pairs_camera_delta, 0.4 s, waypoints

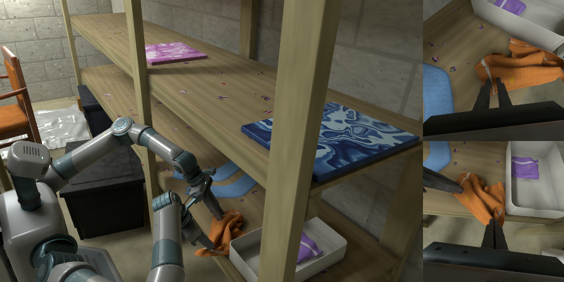R -7 351 1107, 47 64 61, 45 42 -79, 2. L 32 289 1280, 50 81 31, -22 46 -86, 18. Base. Camera 878, 0 -88 -47

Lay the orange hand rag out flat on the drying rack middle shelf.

R: position x=+0 y=+0 z=+0 rotation rx=+0.0 ry=+0.0 rz=+0.0 grip=-1 | L: position x=-2 y=+9 z=-3 rotation rx=+0.3 ry=-0.3 rz=+0.5 grip=-14 | base forward=+0 left=+0 turn_left=+0.0
